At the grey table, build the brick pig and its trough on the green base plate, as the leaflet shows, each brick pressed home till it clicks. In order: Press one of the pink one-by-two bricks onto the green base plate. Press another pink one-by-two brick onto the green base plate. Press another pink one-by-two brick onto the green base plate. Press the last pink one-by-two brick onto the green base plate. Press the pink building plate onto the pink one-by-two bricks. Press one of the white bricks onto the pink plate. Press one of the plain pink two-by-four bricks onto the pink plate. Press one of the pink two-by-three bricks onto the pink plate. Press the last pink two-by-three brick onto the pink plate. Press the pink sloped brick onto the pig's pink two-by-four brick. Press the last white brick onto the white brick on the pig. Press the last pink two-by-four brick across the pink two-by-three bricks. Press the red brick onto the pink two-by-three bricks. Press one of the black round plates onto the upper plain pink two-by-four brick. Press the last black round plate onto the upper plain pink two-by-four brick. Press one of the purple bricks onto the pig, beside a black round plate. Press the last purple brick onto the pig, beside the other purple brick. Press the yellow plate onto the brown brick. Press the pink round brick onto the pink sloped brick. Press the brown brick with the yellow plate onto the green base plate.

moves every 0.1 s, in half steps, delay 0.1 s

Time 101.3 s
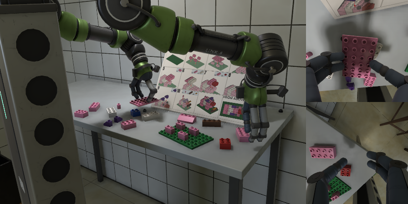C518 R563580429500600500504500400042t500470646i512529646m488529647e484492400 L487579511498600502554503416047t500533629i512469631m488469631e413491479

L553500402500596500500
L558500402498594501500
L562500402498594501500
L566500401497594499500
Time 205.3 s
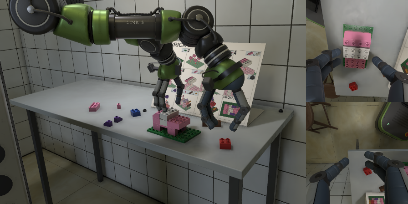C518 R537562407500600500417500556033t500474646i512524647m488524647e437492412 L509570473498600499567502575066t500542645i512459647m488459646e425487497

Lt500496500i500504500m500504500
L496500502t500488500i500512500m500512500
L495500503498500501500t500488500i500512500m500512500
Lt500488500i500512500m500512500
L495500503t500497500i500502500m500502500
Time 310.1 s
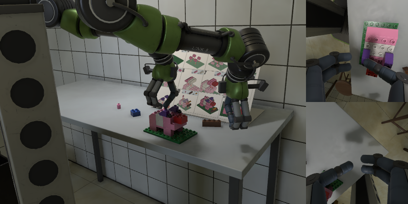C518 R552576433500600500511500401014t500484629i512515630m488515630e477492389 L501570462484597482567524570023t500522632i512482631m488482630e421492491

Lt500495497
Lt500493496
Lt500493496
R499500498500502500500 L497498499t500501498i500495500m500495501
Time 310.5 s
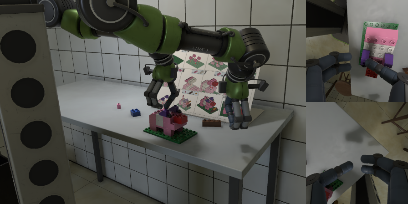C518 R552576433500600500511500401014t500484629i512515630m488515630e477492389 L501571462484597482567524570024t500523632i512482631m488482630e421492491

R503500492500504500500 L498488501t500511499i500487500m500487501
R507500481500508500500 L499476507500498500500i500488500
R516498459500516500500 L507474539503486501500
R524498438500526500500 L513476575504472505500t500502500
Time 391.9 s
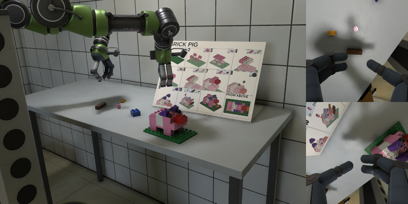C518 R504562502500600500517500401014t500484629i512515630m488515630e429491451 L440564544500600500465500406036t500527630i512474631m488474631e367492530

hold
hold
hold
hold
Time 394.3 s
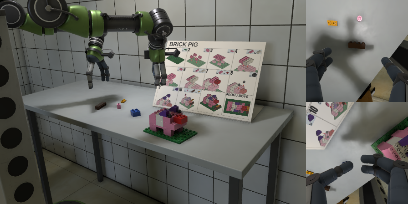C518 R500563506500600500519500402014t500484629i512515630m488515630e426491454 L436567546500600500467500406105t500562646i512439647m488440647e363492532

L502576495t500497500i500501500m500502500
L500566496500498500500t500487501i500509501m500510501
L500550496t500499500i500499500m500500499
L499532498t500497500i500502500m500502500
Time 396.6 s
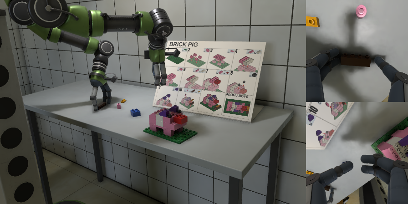C518 R500563506500600500519500402014t500484629i512515630m488515630e426491454 L437591546500600500467500406073t500546646i512455647m488456647e374490536

Lt500499500i500501500m500501500
Lt500496499i500501499m500504499
Lt500492498i500503499m500508499
Lt500490498i500505499m500509499
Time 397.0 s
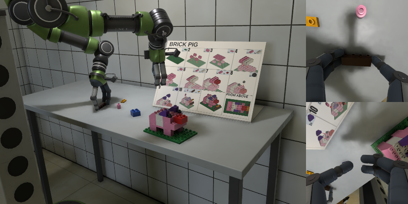C518 R500563506500600500519500402014t500484629i512515630m488515630e426491454 L437591546500600500467500406060t500539646i512463647m488461647e374490536

Lt500489498i500507499m500512498
Li500507499m500514498
hold
Lt500489499
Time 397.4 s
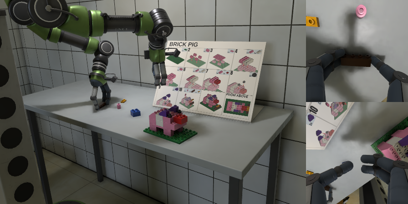C518 R500563506500600500519500402014t500484629i512515630m488515630e426491454 L437591546500600500467500406056t500537645i512466646m488461646e374490536

Li500505500
L499496498
L499488498
L499478498499498498500
L498470501498496492500
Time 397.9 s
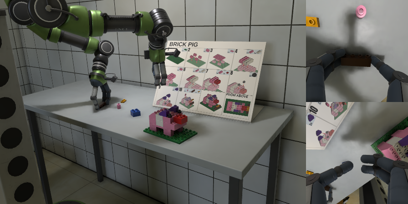C518 R500563506500600500519500402014t500484629i512515630m488515630e426491454 L437591546500600500467500406055t500537645i512467646m488461646e374490536

L496470502496490482500
L494476501491480462500
L491480500487468444500
L488484499487460431500
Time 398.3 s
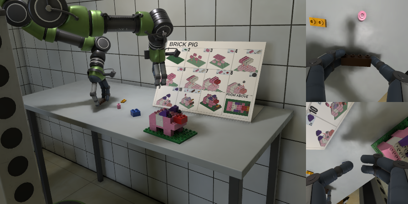C518 R501563506500600500519500402014t500484629i512515630m488515630e426491454 L437586546508600498471501404055t500537645i512467646m488461646e366492534

L488484499490456423500
L490486498497454418500
L492488497502452415500
L491490500509452416500
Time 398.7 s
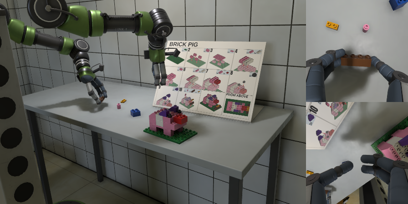C518 R500563506500600500519500402014t500484629i512515630m488515630e426491454 L436584546547588498494501400055t500537645i512467646m488461646e347492525

L489492501515452418500
L486500504518454425500
L486508507521458433500
L486512509519466447500
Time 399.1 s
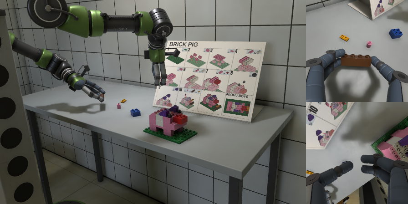C518 R500563506500600500519500402014t500484629i512515630m488515630e426491454 L437582546579559519521503402055t500537645i512467646m488461646e336490517

L488512508516476464500
L492508506510484480500
hold
hold
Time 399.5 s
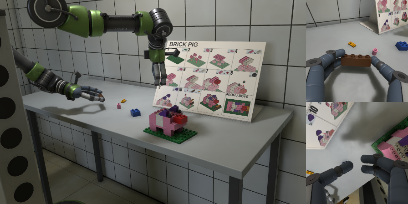C518 R500563506500600500519500402014t500484629i512515630m488515630e426491454 L435583547586536536537505407055t500537645i512467646m488461646e338491520

L500498500501500497500
hold
hold
hold
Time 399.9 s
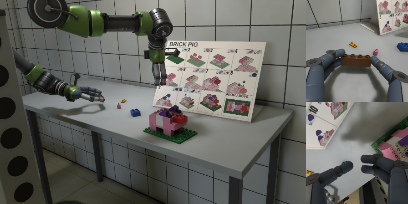C518 R500563506500600500519500402014t500484629i512515630m488515630e426491454 L435583547586534538539506408055t500537645i512467646m488461646e338491521

L499510498
L499522498501500497500
L499532498
L499534498501500497500
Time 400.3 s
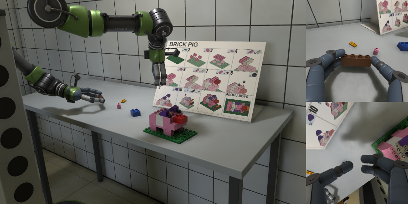C518 R500563506500600500519500402014t500484629i512515630m488515630e426491454 L435585547586534538538506408055t500537645i512467646m488461646e340491521

L500530500
L500522500
L498514501
hold
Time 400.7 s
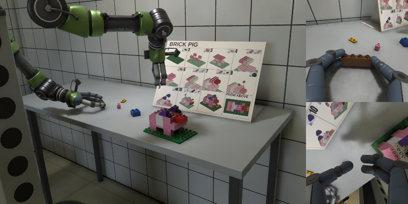C518 R500563506500600500519500402014t500484629i512515630m488515630e426491454 L435590547587533538538505408055t500537645i512467646m488461646e347492525

hold
hold
hold
Rt500491500i500508500m500509500 Lt500495499i500503499m500507499
Rt500484500i500515500m500516500 Lt500499500i500501500m500501500
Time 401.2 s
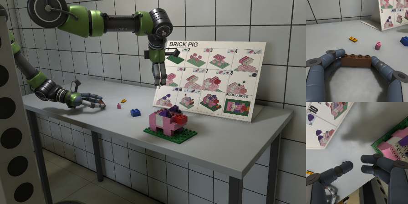C518 R500563506500600500519500402014t500484629i512515630m488515630e426491454 L435590547586533538538505408055t500537645i512467646m488461646e349492526

Lt500502500i500498500m500498500
Lt500502500i500497500m500497500
Lt500504500i500495500m500496500
Lt500508500i500489500m500493500
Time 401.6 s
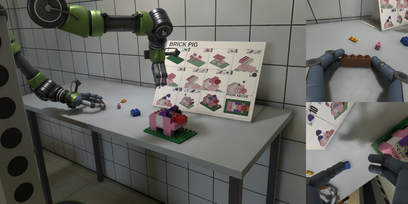C518 R500563506500600500519500402044t500469629i512529631m488530631e426491454 L435590547586533538538506408060t500539645i512465646m488459647e349492526

Lt500510500i500488500m500492500
Lm500495500
Lt500504500m500498500
hold
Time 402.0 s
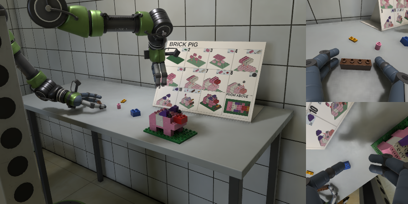C518 R500563506500600500519500402045t500468629i512530631m488531631e426491454 L435590547586533538538506408078t500548645i512454646m488452647e349492526

R495500504500498500500 L499494498
R490504511500496500500 L499486498
R478510528500488500500 L498472501
R461520549500478500500 L497460504498498501500
R444528575499464498500 L495452522494490505500
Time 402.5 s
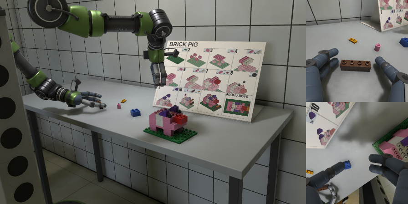C518 R499563508500600500521500402045t500468629i512530631m488531631e427491454 L435589547586533538538506408079t500549645i512453646m488452647e346492525

R430536595499450498500 L491452551484476512500
R420542608499440498500 L485456582473458517500
R414546618500432500500 L483466605462444522500
R413546620500426500500 L479476616455434521500
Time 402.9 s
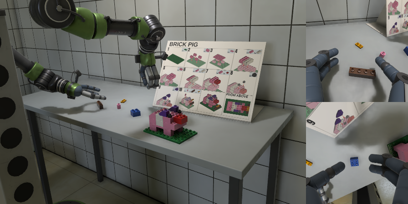C518 R489569521501600499543498410045t500468629i512530631m488531631e432492453 L434582554580540544547501412079t500549645i512453646m488452647e336490518

R409546622500424500500 L480486618449430519500
R409546622500424500500 L479492616444428513500
R409546622500426500500 L480496613443428507500
R415544615500434500500 L482496612443428500500
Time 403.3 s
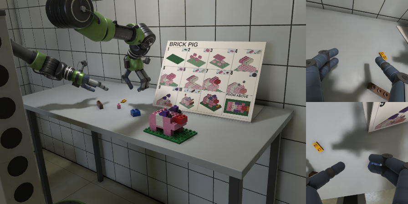C518 R475576540502600498575497434045t500468629i512530631m488531631e442493461 L430579573556562555576487436080t500549645i512453646m488452647e335489514

R424538602500446500500 L482498612443428496500
R439530582500460500500 L478498614444428489500
R455520559500472500500 L478500618446430483500
R470512536 L476500618450432479500
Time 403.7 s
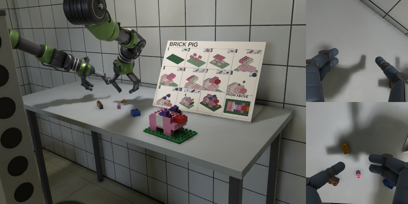C518 R463583557504600498592496462045t500468629i512530631m488531631e448491478 L426580591536578551593472477080t500549645i512453646m488452647e342491515

R484506518501492502500 L478500614458440476500
L480500598467450478500
L484498574479466483500
L489498547487478491500
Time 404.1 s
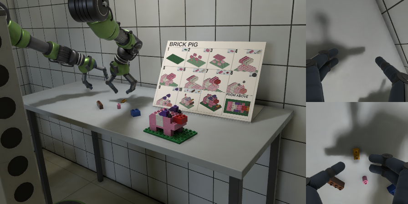C518 R459585562503600498595496469045t500468629i512530631m488531631e449489484 L422580609531586541590459518080t500549645i512453646m488452647e350492522

hold
hold
hold
hold
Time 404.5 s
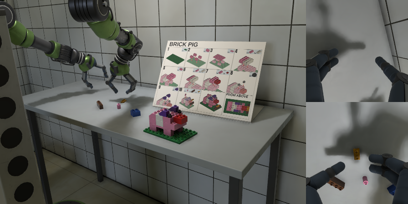C518 R459585562503600499595497469045t500468629i512530631m488531631e449489484 L421580615531587539586457529080t500549645i512453646m488452647e352492525

hold
hold
L501500497
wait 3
R499504498t500504500i500496500m500496500
R501512497t500505500i500495500m500495500
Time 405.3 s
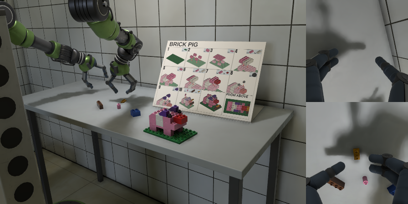C518 R459585562503600499595497469045t500468629i512530631m488531631e449489484 L421580615531587539586457529080t500549645i512453646m488452647e352492525

R501526497t500505500i500495500m500495500
R502536499t500505500i500495500m500495500
R502538499t500505500i500495500m500495500
R502534499t500505500i500495500m500495500
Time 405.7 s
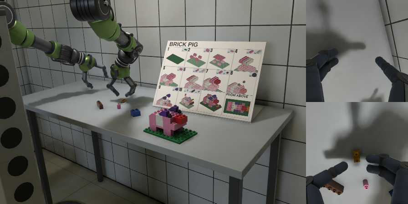C518 R459589562503600498595497469033t500475629i512524630m488525630e450489486 L421580615531587539586457529080t500549645i512453646m488452647e352492525

R500528500t500505500i500495500m500495500
R500522500t500505500i500495500m500495500
Rt500505500i500495500m500495500
Rt500505500i500495500m500495500
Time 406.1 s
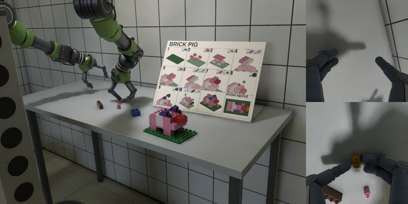C518 R459594562503600498595497469021t500481629i512518630m488519630e451487490 L421580615531587539586457529080t500549645i512453646m488452647e352492525

Rt500505500i500495500m500495500
Rt500505500i500495500m500495500
Rt500505500i500495500m500495500
Rt500505500i500495500m500495500
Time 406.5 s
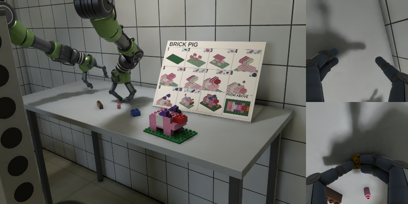C518 R459594562503600499595497469009t500487629i512513631m488513631e452487491 L421580615531587539586457529080t500549645i512453646m488452647e352492525

Rt500505500i500495500m500495500
Rt500501500i500499500m500499500
Rt500504497i500497497m500497497
Rt500507495i500494496m500494496
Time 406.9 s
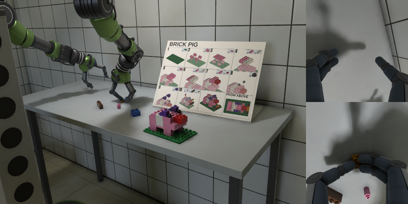C518 R459594562503600499595497469006t500488630i512511632m488512632e452487491 L421580615531587539586457529080t500549645i512453646m488452647e352492525

Rt500509493i500492495m500492495
Rt500509494
Ri500491495
Ri500494497
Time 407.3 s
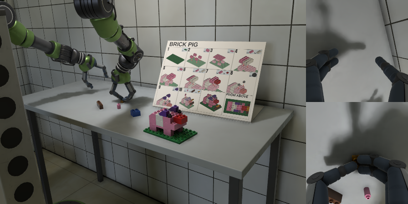C518 R459594562503600499595497469000t500492627i512509630m488508629e452487491 L421580615531587539586457529080t500549645i512453646m488452647e352492526

hold
Rt500506497
R498500496
hold
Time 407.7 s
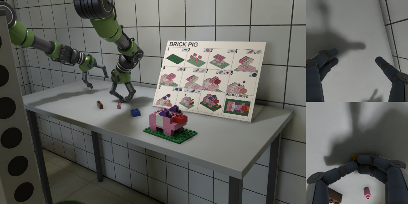C518 R459594562503600499595497469000t500492627i512509630m488508629e452487491 L421580615531587539586457529080t500549645i512453646m488452647e352492525

hold
R500498496506498493500
R505498496512498488500t500500499i500499498m500501499
R506498495519496480500t500489501i500509500m500510501
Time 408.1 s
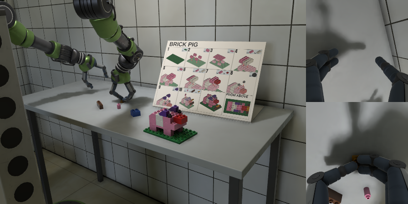C518 R459594562504600500595496469000t500492627i512509630m488508629e451487491 L421580615531587539586457529080t500549645i512453646m488452647e352492525

R509496496524496476500t500484502i500515500m500512501
R509496496526494475500t500484503i500516501m500516502
R509496496527494474500t500482504
R511496495527494472500t500487503i500505501
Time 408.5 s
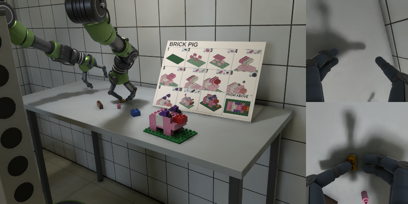C518 R461593562516598512595488470026t500479627i512523630m488521630e448490481 L421580615531587539586457529080t500549645i512453646m488452647e352492525

R511496495527496472500t500490502
R510492498526496475500t500499500
R507494497522496476500t500503500
R505496496517496483500t500504500
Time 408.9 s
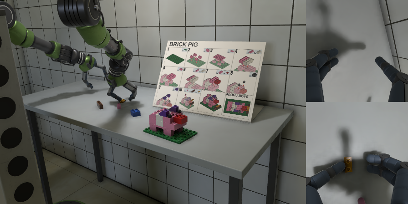C518 R463593561530592526593479471039t500469630i512526631m488526631e444492472 L421580615531587539586457529080t500549645i512453646m488452647e352492526

R503498496512498488500
R502502499
R501508497
R499510498
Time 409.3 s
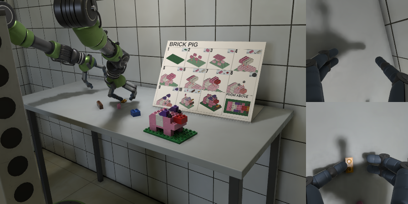C518 R464593561535588533592474470036t500472630i512526631m488526631e443492468 L421580615531587539586457529080t500549645i512453646m488452647e352492526

R499510498
hold
hold
R502500495
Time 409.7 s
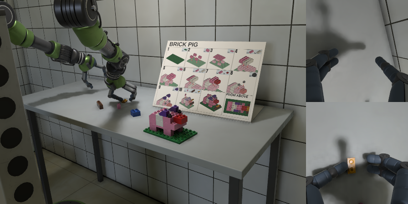C518 R464593562535588533592475470034t500474628i512526631m488526631e443492468 L421580615531587539586457529080t500549645i512453646m488452647e352492526

R502492495
R502484495
R498478496498500501500
R491472495490504511500
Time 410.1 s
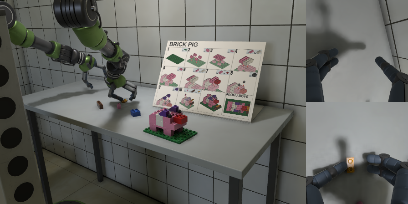C518 R464592561535588533592475470036t500473630i512526631m488526631e443492467 L421580615531587539586457529080t500549645i512453646m488452647e352493526

R486470493479508525500
R479472492468514539500 L499498498
R476476491461516549500
R475480490459516550500
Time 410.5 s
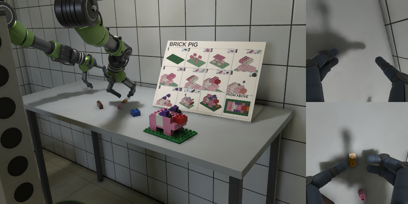C518 R461588560524595521593484468036t500473630i512526631m488526631e443492468 L421580615531587539586457529080t500549645i512453646m488452647e352492526

R478482491464514546500
R483486492475510532500
hold
R496496495494502507500
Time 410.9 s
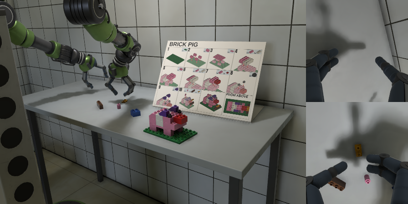C518 R458586559502600502593499463036t500473630i512526631m488526631e447491478 L421580615531587539586457529080t500549645i512453646m488452647e352492526

hold
R499500498
hold
R502504499500498500500t500505500i500495500m500495500
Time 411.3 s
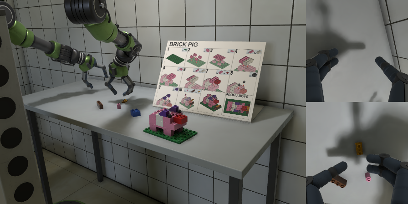C518 R457586558500600500593500462036t500473630i512526631m488526631e448491479 L421580615531587539586457529080t500549645i512453646m488452647e352492525

R505512497500496500500
R509524496500494500500t500505500i500495500m500495500
R511536495500494500500t500501500i500499500m500499500
R509540496500494500500t500503498i500498499m500498499
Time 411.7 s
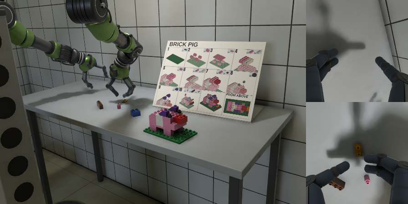C518 R458588558500600500593500464026t500478630i512521631m488521631e448490480 L421580615531587539586457529080t500549645i512453646m488452647e352492525

R507538497t500503500i500497500m500497500
R504526498t500502499i500498499m500499499
Rt500504498i500497499m500497499
Rt500501500i500499500m500499500
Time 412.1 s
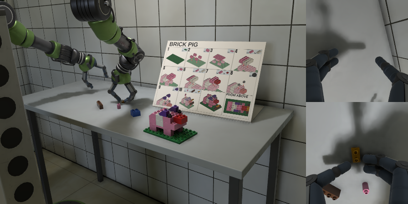C518 R459594558500600500594500466022t500480629i512519630m488519630e451489485 L421580615531587539586457529080t500549645i512453646m488452647e352492525

Rt500502500i500498500m500498500
Rt500498502i500501501m500501501
R499500498t500499501i500500501m500500501
hold
Rt500504500i500496500m500496500
Rt500505500i500495500m500495500
